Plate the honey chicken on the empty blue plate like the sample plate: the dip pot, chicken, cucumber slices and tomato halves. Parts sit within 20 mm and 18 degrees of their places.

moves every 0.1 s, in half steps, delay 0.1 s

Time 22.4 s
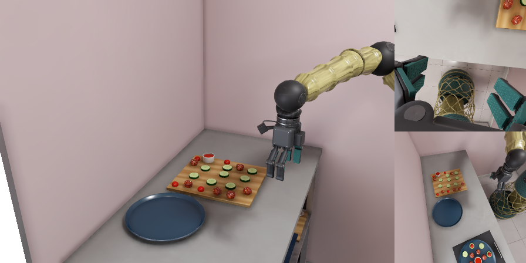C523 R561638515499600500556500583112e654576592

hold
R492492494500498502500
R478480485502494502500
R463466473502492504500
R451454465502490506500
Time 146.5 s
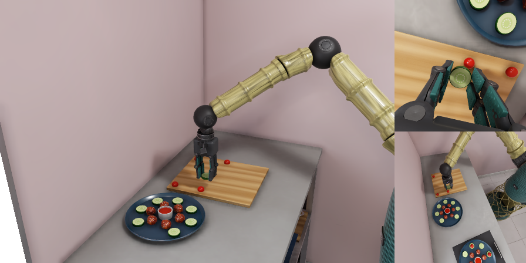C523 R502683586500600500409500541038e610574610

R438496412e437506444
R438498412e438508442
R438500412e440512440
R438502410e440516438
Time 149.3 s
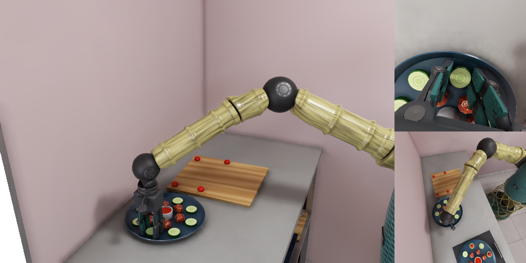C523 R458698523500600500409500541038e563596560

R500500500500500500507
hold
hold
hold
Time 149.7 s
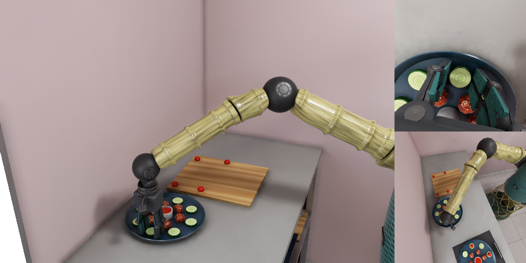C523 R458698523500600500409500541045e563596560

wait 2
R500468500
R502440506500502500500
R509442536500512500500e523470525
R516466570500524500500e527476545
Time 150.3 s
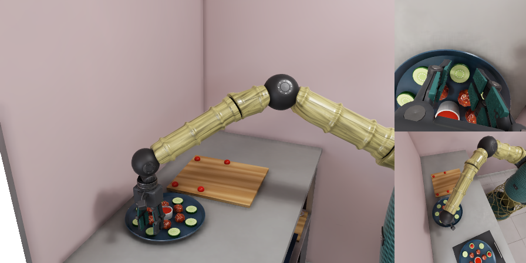C523 R458692523500600500409500542045e565593560

R517484597500532500500
R521486605500534500500
R523488605500536500500
R523490607500536500500
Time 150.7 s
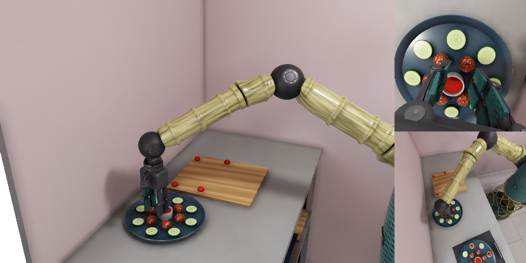C523 R462686541500600500420500560045e571588570

R521494607500536500500e531490551
R521496607500536500500e529494551
R523498609500536500500e527494545
R523500609502536500500e525496541
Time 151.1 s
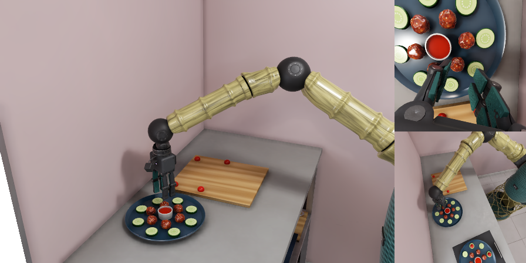C523 R466685564500600500439500579045e578585581

R521502605502536500500e523502541
R519506601500534500500
R518510585500532500500
R512510558502526498500
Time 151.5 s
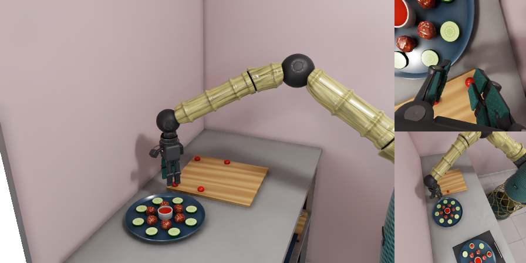C523 R471686588499600500462500592045e583585591

R507506528502514498500
R502502506
hold
hold
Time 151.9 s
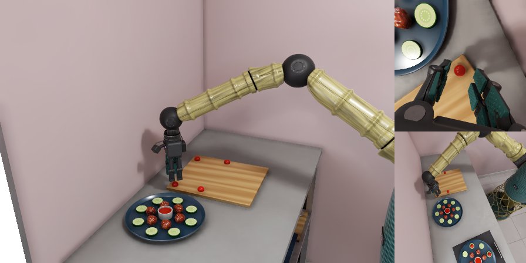C523 R472687596500600500473500596045e584586593

R500516498500500500492
R502532498
R502540500
R500536500
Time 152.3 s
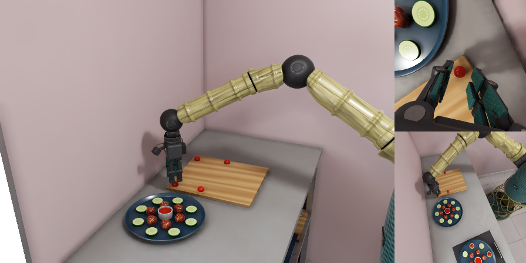C523 R473691596500600500473500596037e584587593

R500526498
R500514498
hold
R502500500
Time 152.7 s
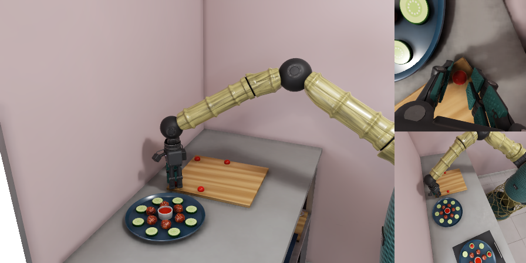C523 R473697596500600500473500596037e582590593

hold
R500500500
R500500500500500500485
hold
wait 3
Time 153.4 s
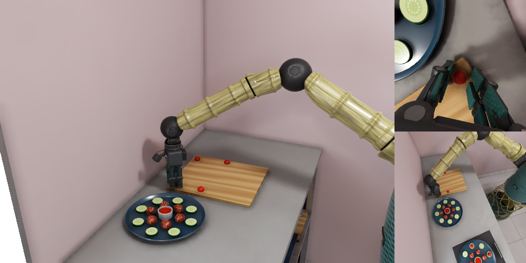C523 R473697596500600500473500596037e582590593

R500500498
R500494498
R500468498
R496444494500502500500e512478496
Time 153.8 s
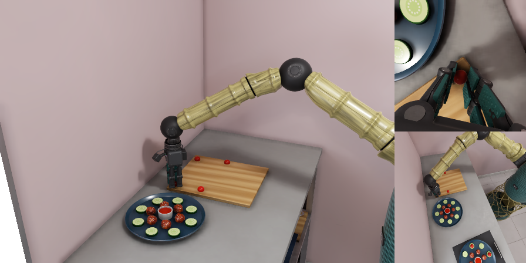C523 R473696596500600500473500596024e582589593

R479444469500512500500e495484476
R460466441500524500500e471496451
R442484420502532500500e456508435
R438490412502534500500
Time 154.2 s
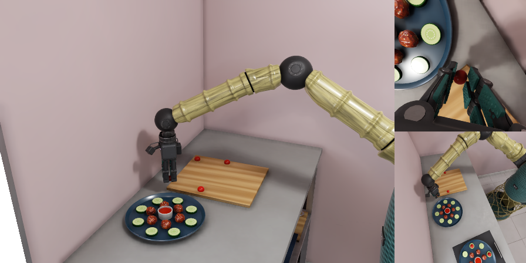C523 R467686587500600500485500599024e581586588

R438496412500536500500
R436500412500536500500
R436506410500536500500
R438510412500536502500
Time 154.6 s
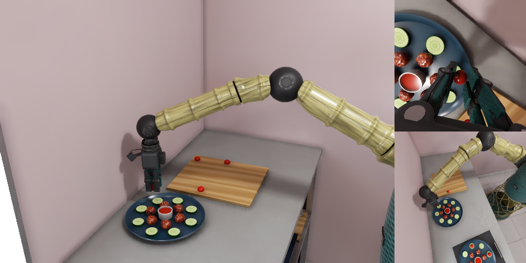C523 R453685569501600500512500599024e570591572

R452514431502532502500
R465514453502526502500
R483510476500514502500
hold
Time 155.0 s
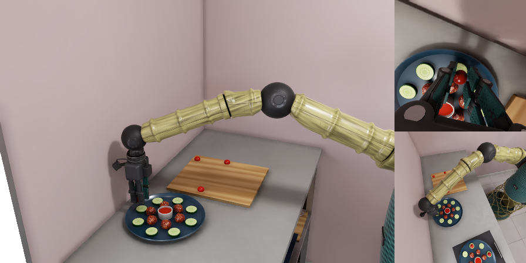C523 R444688555500600500533500594024e561600557

hold
R502498500500500500500
R500500500
R502506502
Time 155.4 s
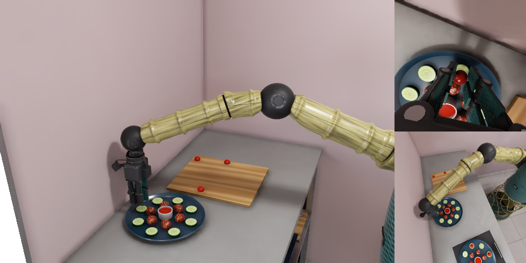C523 R444688555500600500533500594024e561601557

R508518504
R510526502
R506528500
R502524500
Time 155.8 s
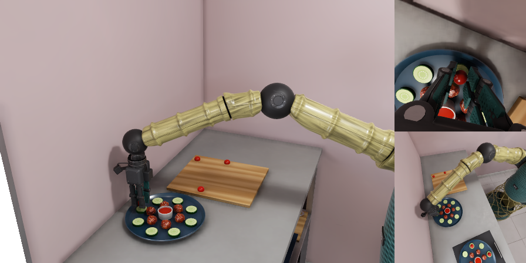C523 R445693555500600500533500594024e561601557

R500516500
R500506500
hold
hold
R500500500500500500508
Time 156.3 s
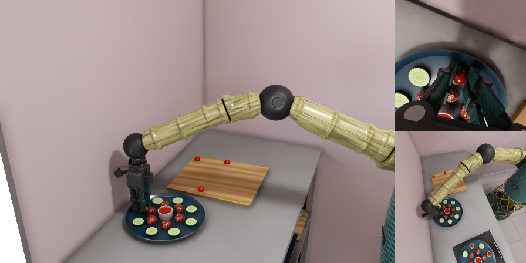C523 R445696555500600500533500594024e560602558

hold
hold
hold
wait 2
R500468500e506490506
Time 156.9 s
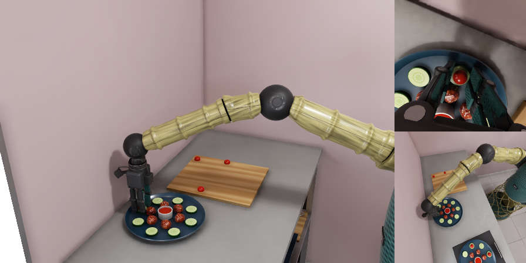C523 R445696555500600500533500594032e560602558

R500440502
R510444516500502500500
R521472533
R528486557
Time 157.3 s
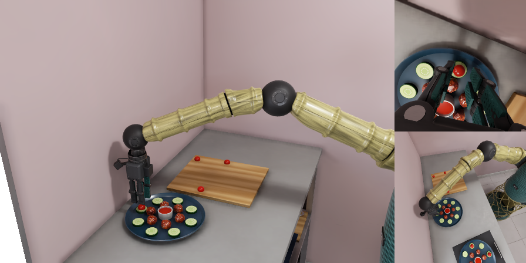C523 R446687557500600500534500594032e562598559

R538486573498502500500
R548484587
R551486595500502500500
R551490597500504498500e542474563
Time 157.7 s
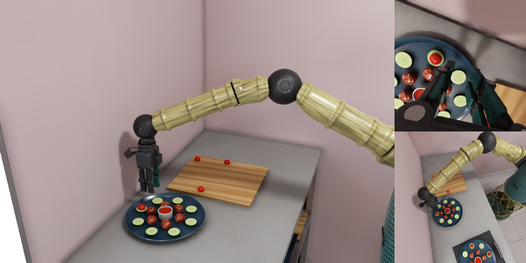C523 R455683574499600500535500594032e571589572

R551494597e542480563
R553494599e542480561
R553496597500502500500e542482557
R553498595e543486555
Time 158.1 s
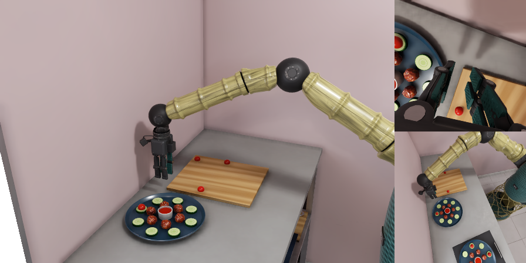C523 R466682595500600500536500593032e580585585

R551500597502502500500e543492555
R551502597
R551502597500504498500
R553504599
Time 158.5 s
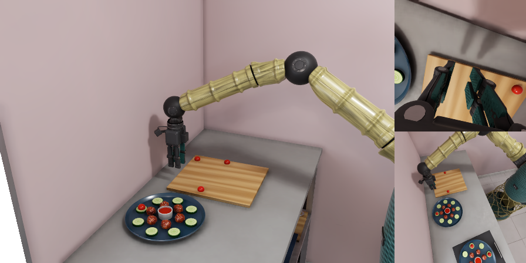C523 R477682617500600500538500593032e589583597

R553506597500502500500
R550508589500502500500
R542508579e531510543
R534510567502502500500e525512537
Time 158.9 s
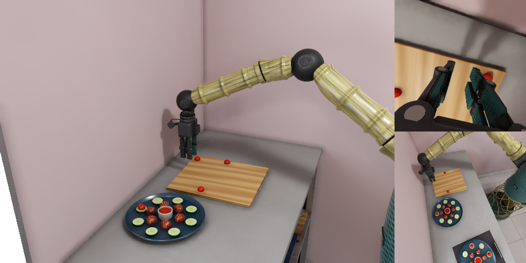C523 R487684635500600499540501592032e595584605

R531512555
R523512541500502500500
R515510528
R508506512502502498500
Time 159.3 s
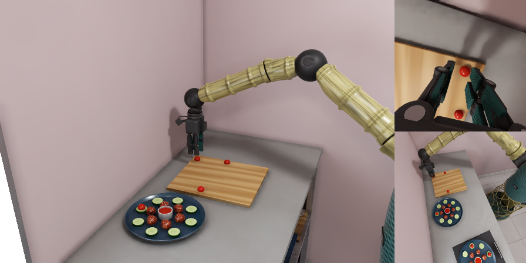C523 R493686647500600500541501591032e600586611

hold
R500498498500500500500
hold
hold
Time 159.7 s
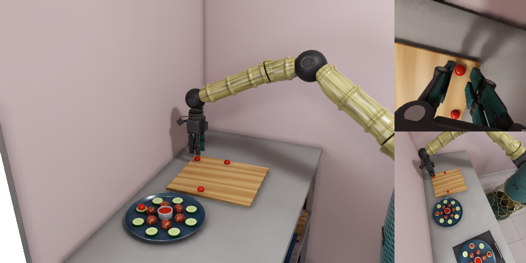C523 R494687649500600500542500591032e600587612

R498516498500500500506
R498530498
R500538500
R500536500
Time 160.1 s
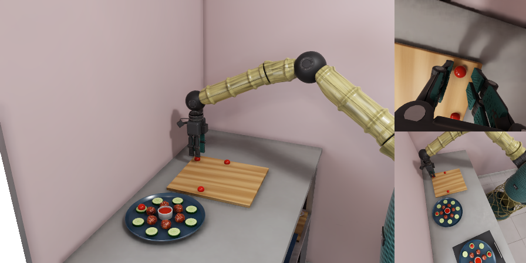C523 R494691649500600500541500591038e599589612

R502526498
R500514498
R500504500
hold
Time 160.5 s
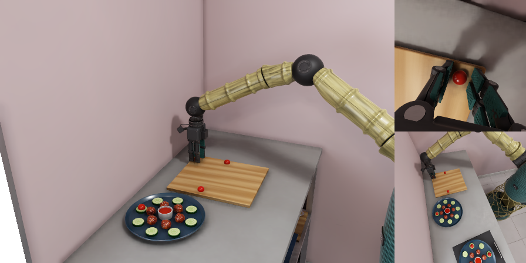C523 R494697649500600500541500591038e598591613

hold
R500500498502500500490
R500500498502500500490
R500500500500500500485
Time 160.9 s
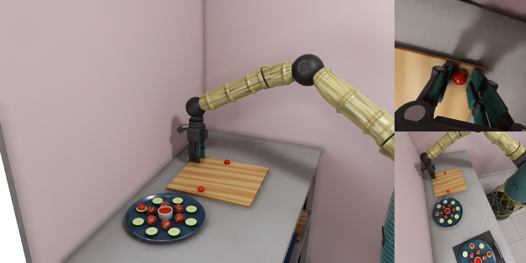C523 R494697649500600500541500591030e598591613

hold
hold
hold
hold
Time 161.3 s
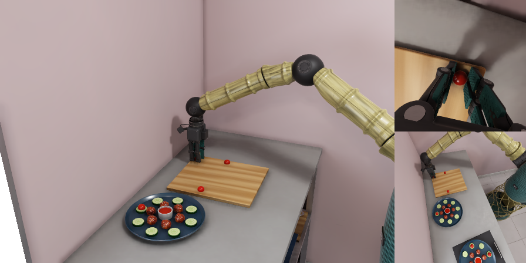C523 R494697650500600500541500591025e598591613

hold
R500484498
R500454498
R497442480
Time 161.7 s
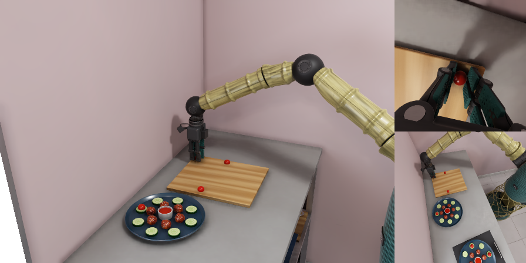C523 R494695650500600500541500591024e598590613

R489456446e503468480
R482478415e493470470
R479488401e487470462
R477490397e483470458
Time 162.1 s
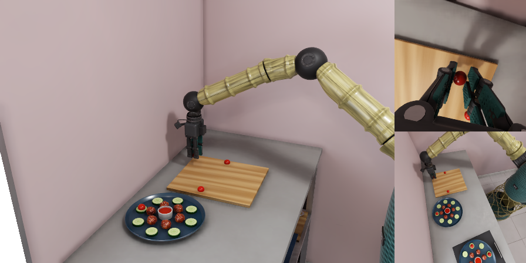C523 R491687637500600500541500591024e599584608

R477490395e479472455
R479496397e479476453
R479498397e479480453
R477496397e477482453
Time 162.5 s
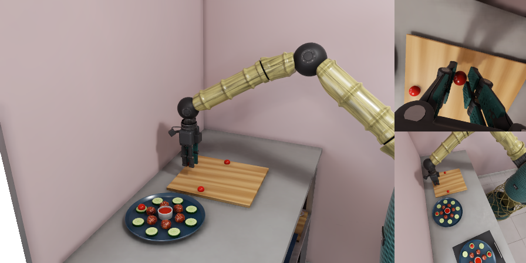C523 R486685612500600500542500591024e594576596

R477498395e475484451
R479502397e475488451
R479506397e475490449
R477506397e473494449
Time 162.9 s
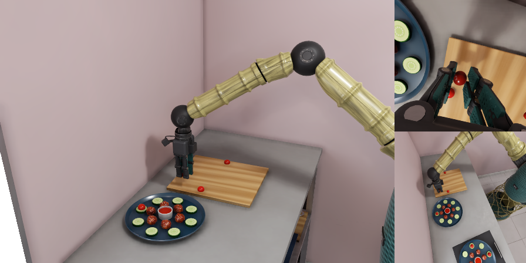C523 R482686590500600500541500591024e588573585

R477506397e471496447
R482510409e475500453
R486512430e479502463
R491510458e487504480
